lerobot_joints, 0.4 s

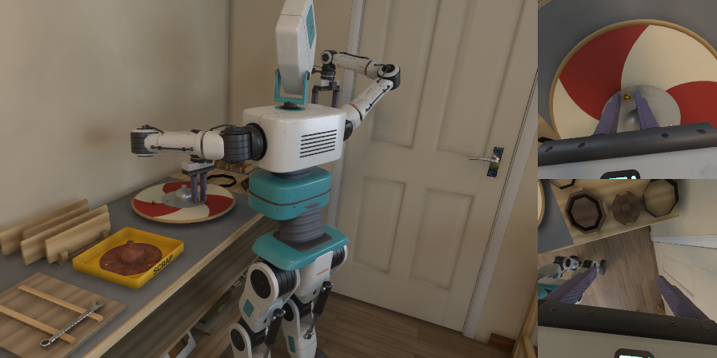R joints 16 126 -3 99 127 -98 6, 316 -478 359, 0 0 -100, 0 -100 0, 128. L joints 83 32 -96 102 -97 81 -105, 440 119 46, 0 0 -100, -9 100 0, 30. Torso joints 381. Base. Camera -810 904 684, 68 -64 -35, -67 -74 5
{"right_j1.pos": 15.6, "right_j2.pos": 126.0, "right_j3.pos": -2.9, "right_j4.pos": 99.2, "right_j5.pos": 127.0, "right_j6.pos": -97.9, "right_j7.pos": 5.9, "right_grip.pos": 100, "left_j1.pos": 83.5, "left_j2.pos": 32.5, "left_j3.pos": -96.4, "left_j4.pos": 101.7, "left_j5.pos": -97.4, "left_j6.pos": 81.4, "left_j7.pos": -104.8, "left_grip.pos": 23, "t1.pos": 380.5, "forward.pos": 0.0, "left.pos": 0.0, "turn_left.pos": 0.0}

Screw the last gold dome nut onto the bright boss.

{"right_j1.pos": 15.6, "right_j2.pos": 126.0, "right_j3.pos": -2.8, "right_j4.pos": 99.3, "right_j5.pos": 127.0, "right_j6.pos": -97.9, "right_j7.pos": 6.0, "right_grip.pos": 100, "left_j1.pos": 83.8, "left_j2.pos": 36.4, "left_j3.pos": -93.1, "left_j4.pos": 104.6, "left_j5.pos": -96.6, "left_j6.pos": 84.6, "left_j7.pos": -60.8, "left_grip.pos": 23, "t1.pos": 380.5, "forward.pos": 0.0, "left.pos": 0.0, "turn_left.pos": 0.0}
